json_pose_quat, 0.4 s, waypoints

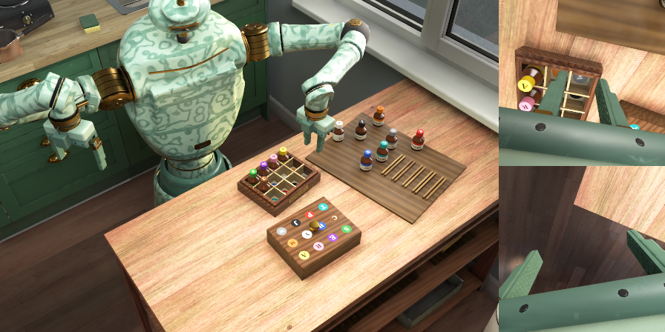R 362 -393 329, -1 1 -100, 74 67 0, 110. L 432 260 128, -1 0 -100, 96 28 -1, 38. Base. Camera 1412 -433 1237, -64 31 -71, 47 88 -4
{"right": {"position": [0.362, -0.393, 0.329], "rotation": [0.004, -0.407, -0.913, -0.002], "gripper": 0.110}, "left": {"position": [0.432, 0.260, 0.128], "rotation": [0.003, -0.600, -0.800, 0.005], "gripper": 0.038}, "base": [0.000, 0.000, 0.000]}

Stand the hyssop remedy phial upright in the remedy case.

{"right": {"rotation": [0.004, -0.407, -0.913, -0.001]}, "left": {"position": [0.503, 0.409, 0.121], "rotation": [0.004, -0.600, -0.800, 0.001]}}
